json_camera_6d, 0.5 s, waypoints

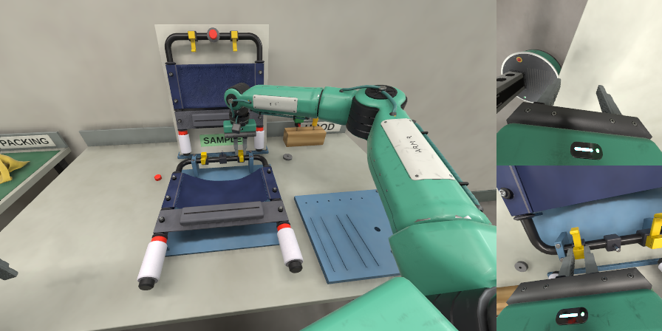R -30 -55 725, 0 79 62, -99 8 -9, 19. L -481 247 357, 0 79 62, -36 -58 73, 72. Base. Head -22 38. Camera 1310, 0 -78 -62
{"right": {"position": [-0.030, -0.055, 0.725], "rotation": [0.119, 0.614, -0.780, -0.993, 0.077, -0.090], "gripper": 0.019}, "left": {"position": [-0.481, 0.247, 0.357], "rotation": [-0.933, 0.219, -0.286, -0.360, -0.578, 0.732], "gripper": 0.072}, "base": [0.000, 0.000, 0.000], "head": [-0.377, 0.665]}

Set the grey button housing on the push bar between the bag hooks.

{"right": {"position": [-0.030, -0.055, 0.725], "rotation": [0.119, 0.607, -0.786, -0.993, 0.077, -0.091], "gripper": 0.036}, "left": {"position": [-0.481, 0.248, 0.356], "rotation": [-0.933, 0.219, -0.286, -0.360, -0.579, 0.732], "gripper": 0.072}, "base": [0.000, 0.000, 0.000], "head": [-0.376, 0.665]}
